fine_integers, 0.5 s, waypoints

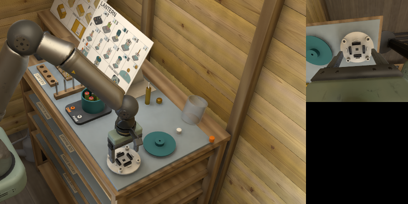R 440 -242 64, 0 0 -100, -100 0 0, 89. Camera -62 -975 1100, 48 58 -66, 81 -58 8
43995,-24162,6440,22160,-22247,29,8904

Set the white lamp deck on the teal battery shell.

44136,-24009,4080,22171,-22234,45,8904
